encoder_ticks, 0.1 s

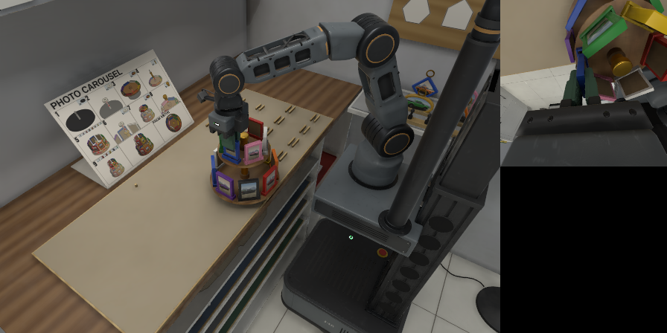R joints -47 17 87 0 76 47, 377 338 221, 0 0 -100, -1 -100 0, 9. Torso joints 443. Base. Camera -45 863 770, 41 -60 -69, -83 -56 -1
1515,2246,3033,2048,2912,2584,9,443,0,0,2048

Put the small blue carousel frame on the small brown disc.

1517,2249,3034,2048,2909,2583,0,443,0,0,2048
